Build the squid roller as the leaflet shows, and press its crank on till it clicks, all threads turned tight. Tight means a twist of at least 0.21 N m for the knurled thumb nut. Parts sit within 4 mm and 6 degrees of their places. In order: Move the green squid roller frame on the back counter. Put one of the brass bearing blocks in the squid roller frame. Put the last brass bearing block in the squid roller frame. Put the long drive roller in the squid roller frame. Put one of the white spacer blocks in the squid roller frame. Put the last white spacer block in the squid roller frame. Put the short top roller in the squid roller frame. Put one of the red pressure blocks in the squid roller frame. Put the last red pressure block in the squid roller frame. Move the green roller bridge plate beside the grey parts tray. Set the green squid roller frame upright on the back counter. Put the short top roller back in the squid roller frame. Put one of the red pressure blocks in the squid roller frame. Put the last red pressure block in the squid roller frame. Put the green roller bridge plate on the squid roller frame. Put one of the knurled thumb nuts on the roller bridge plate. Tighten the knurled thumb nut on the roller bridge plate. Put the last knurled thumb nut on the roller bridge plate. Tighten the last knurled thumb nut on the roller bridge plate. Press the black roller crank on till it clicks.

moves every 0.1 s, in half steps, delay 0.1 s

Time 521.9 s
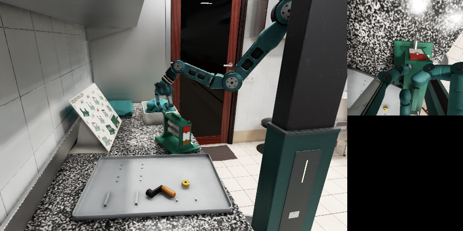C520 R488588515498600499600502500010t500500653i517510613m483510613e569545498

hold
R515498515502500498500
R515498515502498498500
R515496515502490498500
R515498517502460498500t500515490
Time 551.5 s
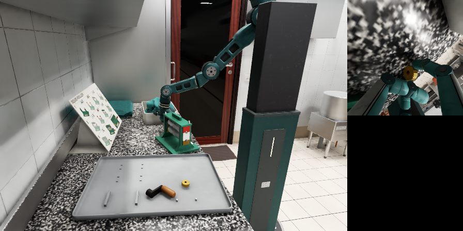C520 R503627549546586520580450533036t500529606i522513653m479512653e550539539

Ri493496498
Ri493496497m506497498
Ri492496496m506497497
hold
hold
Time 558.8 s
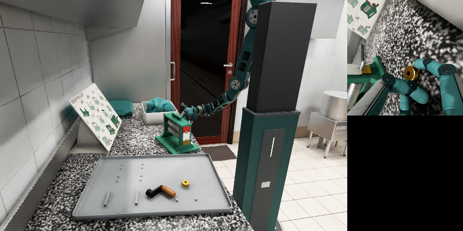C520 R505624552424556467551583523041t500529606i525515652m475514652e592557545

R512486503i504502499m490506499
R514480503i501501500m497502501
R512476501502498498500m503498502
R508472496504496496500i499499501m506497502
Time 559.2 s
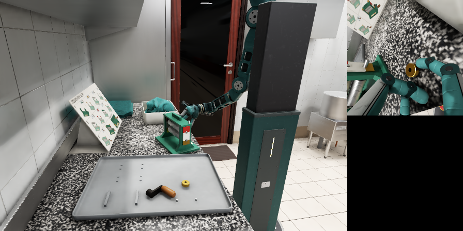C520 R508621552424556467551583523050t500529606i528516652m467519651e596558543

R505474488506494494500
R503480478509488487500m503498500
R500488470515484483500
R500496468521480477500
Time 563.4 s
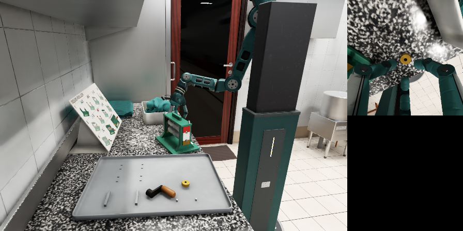C520 R506612552500600500579500562038t500473653i524514652m477514652e583556542

R500534502
R500542502500498500500
R500538500
R502532500
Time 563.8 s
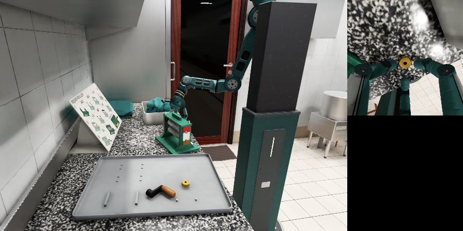C520 R506618552500600500578500562038t500473653i524514652m477514652e583556542

R502528500
R502522500
R500516500
R500510500
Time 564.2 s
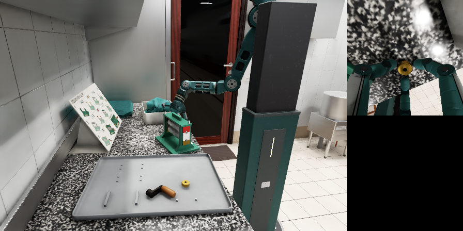C520 R506624552500600500578500562038t500473653i524514652m477514652e582556542

hold
hold
hold
Rt500508500i493496500m506496500
hold
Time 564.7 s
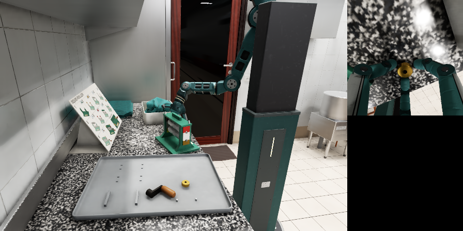C520 R506625552500600500578500562038t500473653i524514652m477513652e582556542

hold
Rt500504500
Rt500504499i495497499m504497499
Rt500505498i493496499m506496499
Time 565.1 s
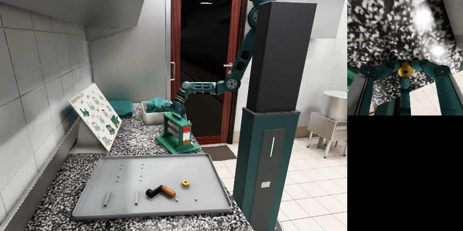C520 R506625552500600500578500562027t500479653i519511653m481511653e582556542

Rt500506497i492495498m508495498
Ri490494497m510495497
Rt500507496i490494495m511494495
Ri489494494m511493494
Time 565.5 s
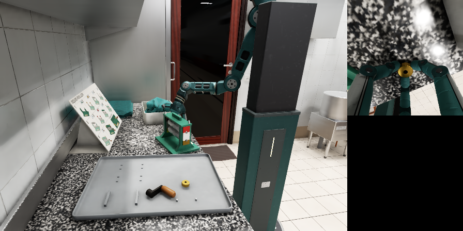C520 R506625552500600500578500562025t500480653i518510654m482511654e582556542

R500500500
hold
R500496500
R498480500
R496462502500498502500
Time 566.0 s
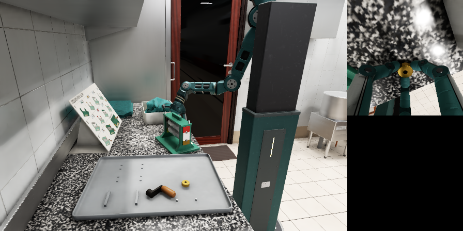C520 R506625552500600500578500562025t500480652i518510653m482510653e582556542

R494444502500496506500
R492432504500496508500
R490420505501494514500
R490412507503492520500
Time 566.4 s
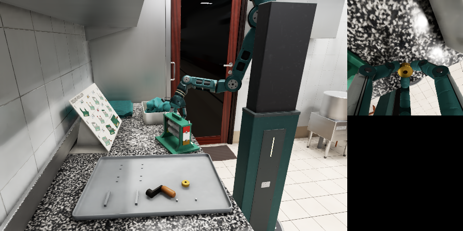C520 R505614552496600500577503564025t500480652i518510653m482510653e583556542

R494404506505488524500
R498402506507486526500
R502406504509486526500
R506414502509486526500
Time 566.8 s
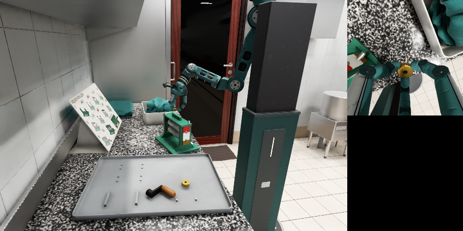C520 R503593554478598503570513571025t500480652i518510653m482510653e587557541

R508426502509488522500
R510440499509490518500
R510452497507492514500
R510462499507494510500
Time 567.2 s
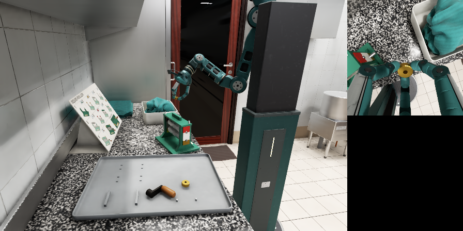C520 R504577554462592507560519578025t500480652i518510653m482510653e591558540

R506478500504496506500
R502492500
hold
hold
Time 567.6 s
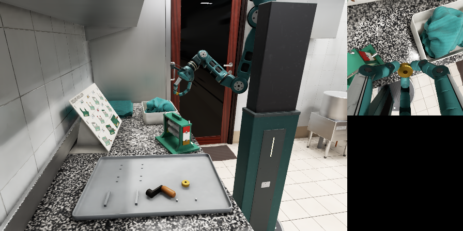C520 R506571554457590509557519580025t500480652i518510653m482510653e592558540

B497500500
B487500498
B473500497
B459500495
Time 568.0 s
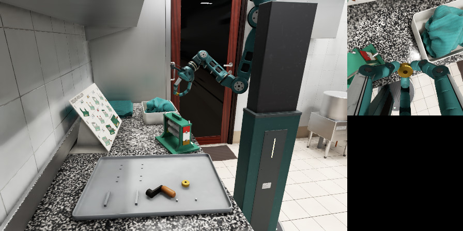C520 R506572552457590509557520580025t500480652i518510653m482510653e592558538

B449500494
B442500492
B440501492
B440501492
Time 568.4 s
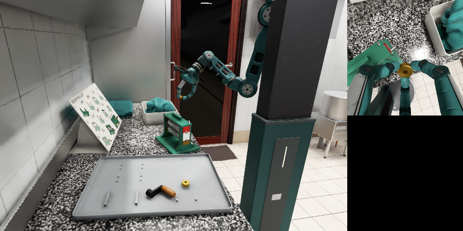C520 R511571530457590510558519579025t500480652i518510653m482510653e596558518

B445500494
B453500496
B465500496
B478500497
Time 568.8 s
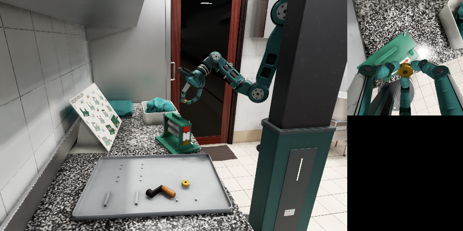C520 R515571509457590511560519578025t500480652i518510653m482510653e600558495

hold
hold
hold
hold
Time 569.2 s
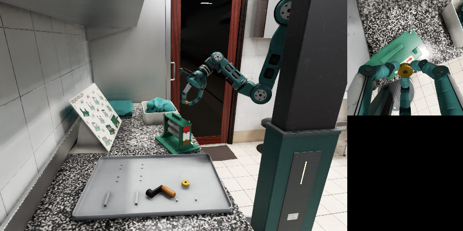C520 R515572507457590511560519578025t500480652i518510653m482510653e601558489

hold
R502498492500500500500
hold
hold
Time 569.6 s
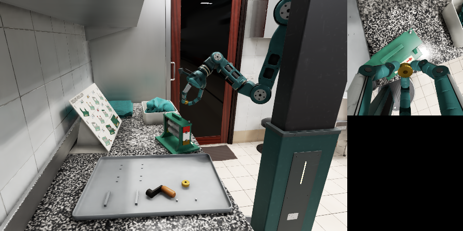C520 R515571506457590511560519578025t500480652i518510653m482510653e601558489

hold
hold
R488504505500500496500
R474510507498498492500
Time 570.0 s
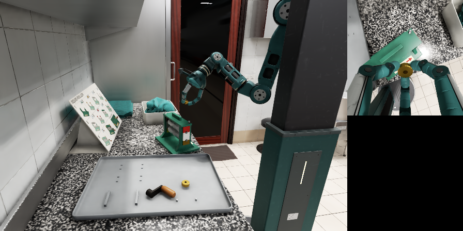C520 R515572507458590510560519577025t500480652i518510653m482510653e601558489

R463512514497496488500
R457514518497496484500
R447516523497496480500
R439518525495496476500
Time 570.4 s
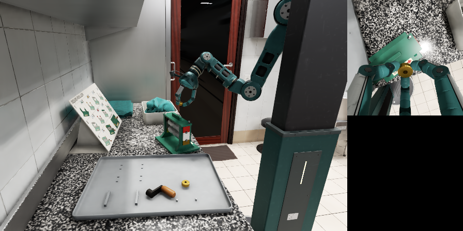C520 R507575510467594507560515579025t500480652i518510653m482510653e591555494

R437518523495494474500
R441518519497494474500
R451520515497494476500
R460520510495494478500
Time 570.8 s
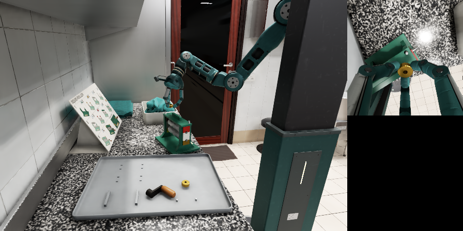C520 R494579515486599503559506581025t500480652i518510653m482510653e572546501

R470518508497494480500
R480512503497496484500
R492506500498498492500
hold
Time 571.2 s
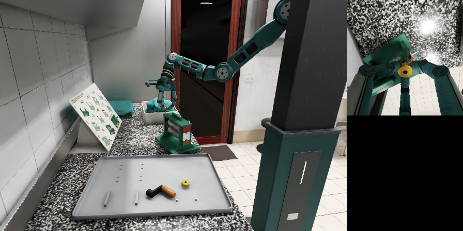C520 R489583516500600500556500583025t500480652i518510653m482510653e560536505

R502500500
hold
R500500500502500500500
R500506502504500498500
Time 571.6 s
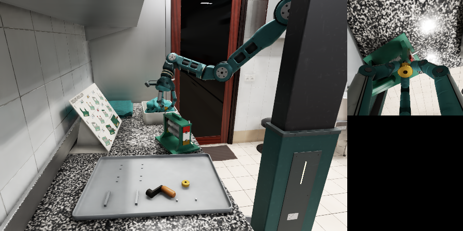C520 R489583516500600500556500583025t500480652i518510653m482510653e559535506

R500510502506500496500
R500512500
R500512500
R500514500502500500500
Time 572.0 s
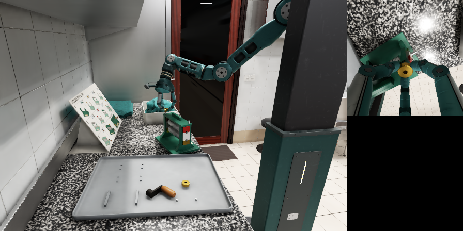C520 R489585516502600503556497583025t500480652i518510653m482510653e559535505

R500512500
R500508500
hold
hold
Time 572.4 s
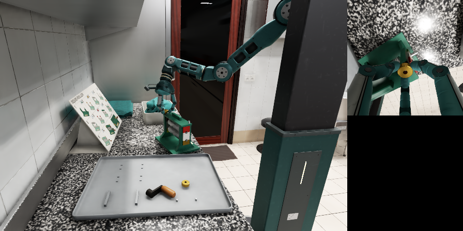C520 R489587516502600504556496583025t500480652i518510653m482510653e559535505

R500502502496538502500
R500502502494574506500
R500502502496590506500
R500502500498592502500
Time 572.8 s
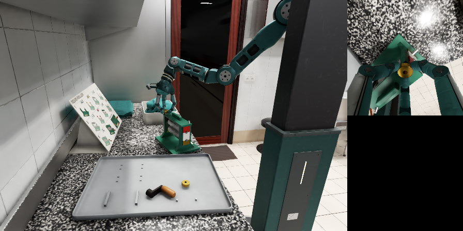C520 R489587517500600501581499559025t500479652i518510653m482510653e563539503

R500502500500590500500
R500502500500584500500
R498502500500552502500
R498502500502520502500
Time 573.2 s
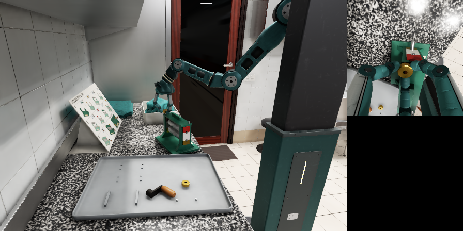C520 R489587516500600500600500500025t500479652i518510653m482510653e568544498

hold
Rt500501501i499499500m502499499
hold
R500502500500498500500t500501500i499500500m501499500
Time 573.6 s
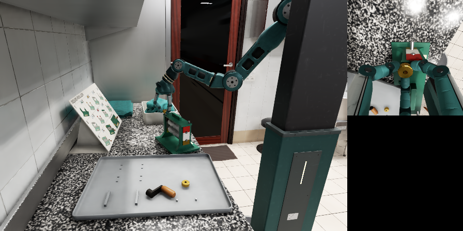C520 R489587517500600500600500496026t500479653i518511653m481511653e568545497

R500502500500496500500t500500499i499500500m501500500
Rt500499499i500500499m499500500
R500502500498490498500t500498499i501501499
R500502500500458498500t500497499i502501499m498501499
